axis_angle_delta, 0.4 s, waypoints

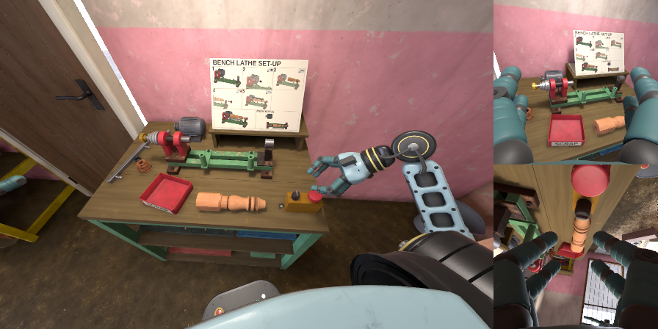R 341 -305 179, 29 60 -74, -95 26 -17, 36, tips 19 -26 131, 19 26 131, -19 26 131, -19 -26 131. L 387 308 406, 77 -63 -8, -62 -77 11, 112, tips 19 66 131, 19 -66 131, -19 -66 131, -19 66 131. Base. Head -16 49. Camera 125 -22 587, 63 -18 -76, -28 -96 0

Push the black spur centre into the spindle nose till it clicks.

right position: 0.1 0.9 -3.3; rotation: 0.43 0.79 -0.44 10.8; gripper: 3.7; thumb: 0.0 0.0 0.0; index: 0.0 0.0 0.0; middle: 0.0 0.0 0.0; ring: 0.0 0.0 0.0
left position: 0.0 0.0 0.0; rotation: -0.28 -0.95 0.17 0.1
base: 0.0 0.0 0.0
